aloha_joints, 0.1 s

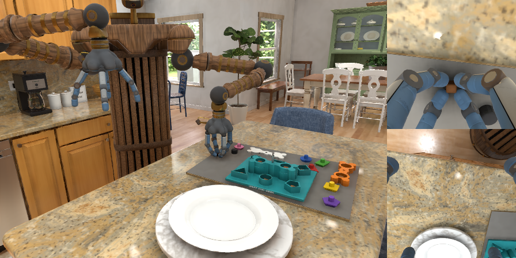R joints 47 104 -75 117 109 -96 -17, 570 -146 352, 0 0 -100, 0 100 0, 195, tips 0 -110 179, 109 0 179, 0 109 179, -109 0 179. L joints 78 83 -110 137 70 -81 65, 445 333 31, 0 0 -100, -100 -6 0, 20, tips 0 19 179, 20 0 179, 0 -20 179, -20 0 179. Torso joints 401. Base. Camera 1587 -78 543, -92 23 -31, 25 97 -3
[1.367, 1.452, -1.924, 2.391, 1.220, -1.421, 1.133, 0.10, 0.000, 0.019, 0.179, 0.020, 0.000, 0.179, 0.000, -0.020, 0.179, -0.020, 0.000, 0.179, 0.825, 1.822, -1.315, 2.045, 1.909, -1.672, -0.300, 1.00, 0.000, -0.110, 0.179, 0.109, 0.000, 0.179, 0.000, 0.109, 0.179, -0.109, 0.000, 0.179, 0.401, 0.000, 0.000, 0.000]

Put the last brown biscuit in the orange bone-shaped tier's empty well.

[1.366, 1.455, -1.916, 2.394, 1.231, -1.426, 1.135, 0.02, 0.000, 0.011, 0.174, 0.007, 0.000, 0.172, 0.000, -0.006, 0.172, -0.007, 0.000, 0.172, 0.825, 1.823, -1.315, 2.045, 1.909, -1.673, -0.300, 1.00, 0.000, -0.110, 0.179, 0.109, 0.000, 0.179, 0.000, 0.109, 0.179, -0.109, 0.000, 0.179, 0.401, 0.000, 0.000, 0.000]
